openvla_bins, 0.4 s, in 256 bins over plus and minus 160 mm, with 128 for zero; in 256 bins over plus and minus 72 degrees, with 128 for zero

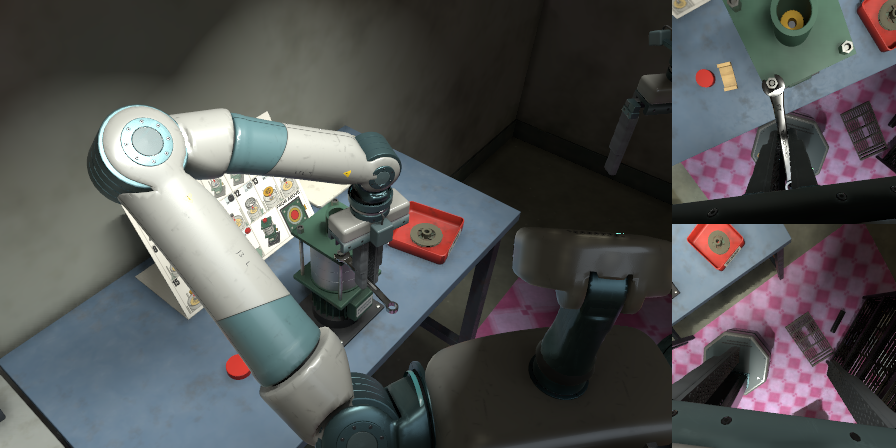R 548 -108 1080, 0 72 70, 99 -10 10, 128. L 54 95 1089, 0 72 70, 84 -38 39, 13. Base. Camera 1088, 0 -72 -69

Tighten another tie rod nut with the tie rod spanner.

128 128 128 128 128 128 255 111 132 123 128 148 148 0 128 128 128
